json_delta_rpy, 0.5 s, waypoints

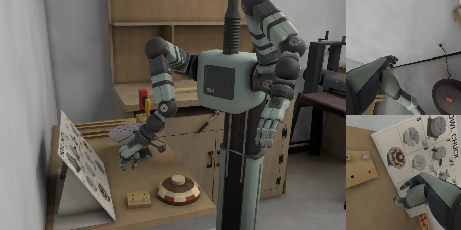R 495 -138 91, -12 -24 -96, 91 -41 -1, 12, tips 13 22 105, 13 57 105, 6 36 62, -8 34 56. L 416 353 318, -1 1 -100, -98 -18 0, 81, tips 13 31 88, 18 -110 90, 4 -111 90, -11 -111 88. Base. Camera 1191 690 654, -71 -63 -32, -66 75 1

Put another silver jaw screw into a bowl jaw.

{"right": {"position": {"x": 66.9, "y": 98.1, "z": -30.1}, "rotation": {"roll": -0.5, "pitch": 0.4, "yaw": 34.4}, "index": {"index_x": -0.1, "index_y": 0.1, "index_z": 0.0}, "middle": {"middle_x": 0.0, "middle_y": -0.3, "middle_z": -0.6}, "ring": {"ring_x": 0.0, "ring_y": 0.0, "ring_z": 0.1}}, "left": {"position": {"x": 0.0, "y": 0.2, "z": -0.2}, "rotation": {"roll": 0.1, "pitch": 0.0, "yaw": 0.0}, "thumb": {"thumb_x": 0.1, "thumb_y": 0.1, "thumb_z": 0.0}, "index": {"index_x": -0.1, "index_y": -0.5, "index_z": 0.1}, "middle": {"middle_x": 0.0, "middle_y": 0.7, "middle_z": 0.3}, "ring": {"ring_x": 0.0, "ring_y": -0.2, "ring_z": -0.1}}}
